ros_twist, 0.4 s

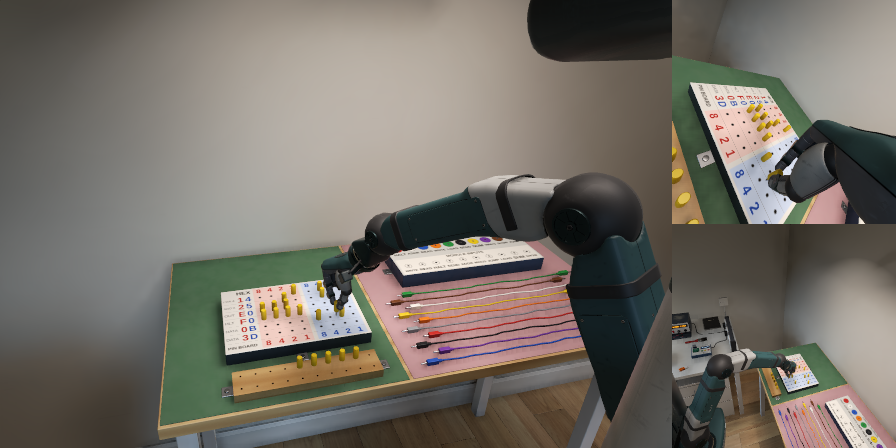R 532 363 99, 0 0 -100, 81 59 0, 0, tips 15 35 124, 16 57 125, 7 44 64. Camera -274 411 692, 89 -5 -45, -4 -100 3

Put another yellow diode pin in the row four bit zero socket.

twist: {linear: {x: 0.093, y: -0.085, z: -0.038}, angular: {x: -0.02, y: -0.01, z: -0.22}}
gripper: {position: 0.000}
thumb: {thumb_x: 0.000, thumb_y: 0.000, thumb_z: 0.000}
index: {index_x: 0.000, index_y: 0.000, index_z: 0.000}
middle: {middle_x: 0.000, middle_y: 0.001, middle_z: -0.003}
